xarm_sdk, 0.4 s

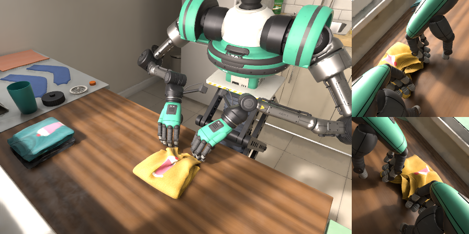R 389 -57 21, 5 8 -100, 88 47 8, 29, tips 14 24 125, 21 69 125, 4 69 125, -13 70 121, -27 71 110. L 375 51 23, 5 -10 -99, -88 47 -9, 29, tips 15 -25 124, 21 -69 125, 4 -69 125, -13 -70 121, -27 -71 109. Base. Camera 874 333 563, -64 -51 -58, -63 78 0
right.set_servo_cartesian([388.9, -56.9, 21.2, 175.2, -2.7, 118.1])
right.set_gripper_position(261)
right.move_thumb(14.5, 24.4, 124.6)
right.move_index(21.0, 68.9, 125.5)
right.move_middle(3.9, 68.9, 125.3)
right.move_ring(-12.9, 69.7, 121.3)
right.move_little(-27.1, 71.4, 109.6)
left.set_servo_cartesian([374.6, 50.8, 22.7, -174.8, -4.0, -118.5])
left.set_gripper_position(257)
left.move_thumb(14.5, -24.8, 124.2)
left.move_index(21.2, -68.8, 125.3)
left.move_middle(4.1, -68.9, 125.2)
left.move_ring(-12.8, -69.8, 121.5)
left.move_little(-27.5, -71.1, 109.1)
base.move(0.0, 0.0, 0.0)

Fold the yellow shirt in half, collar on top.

right.set_servo_cartesian([387.5, -58.1, 39.8, 175.7, -2.7, 118.1])
right.set_gripper_position(288)
right.move_thumb(15.5, 22.5, 124.6)
right.move_index(21.0, 70.9, 125.5)
right.move_middle(3.9, 70.9, 125.3)
right.move_ring(-12.9, 71.7, 121.3)
right.move_little(-27.1, 73.4, 109.6)
left.set_servo_cartesian([374.8, 52.3, 40.5, -175.3, -3.8, -118.9])
left.set_gripper_position(271)
left.move_thumb(14.7, -24.6, 124.3)
left.move_index(21.2, -69.8, 125.3)
left.move_middle(4.1, -69.9, 125.2)
left.move_ring(-12.8, -70.8, 121.5)
left.move_little(-27.4, -71.8, 109.2)
base.move(0.1, 0.1, 0.0)
